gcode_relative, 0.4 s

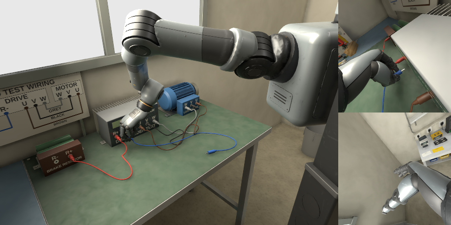R 451 -306 566, 76 52 -39, 42 -85 -32, 96, tips 17 -13 122, 29 106 123, 6 107 125, -18 107 121. L 333 586 55, 12 6 -99, 50 -87 1, 7, tips 18 -36 123, 25 -60 125, 6 -59 124, -14 -43 57. Base. Camera -474 517 566, 88 -11 -46, -14 -99 -3

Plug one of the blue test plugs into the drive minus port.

T2 G91 G1 X14.6 Y9.1 Z0.1 A-1.2 B1.6 C0.1 S0.0
